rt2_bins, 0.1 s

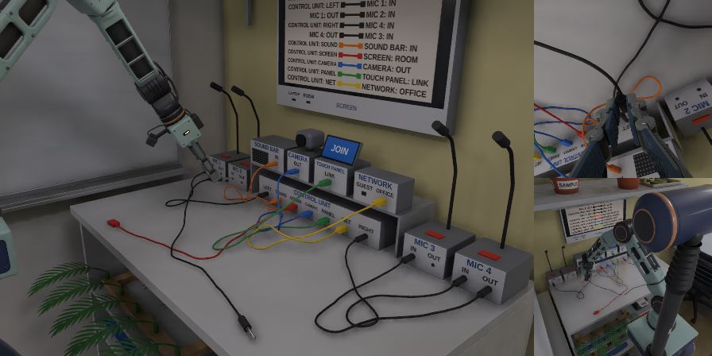R 631 152 922, 50 -11 -86, 26 96 3, 13. Base. Camera -6 -883 1309, 59 74 -32, 78 -62 0

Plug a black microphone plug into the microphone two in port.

0 135 147 124 126 125 139 255 128 128 128
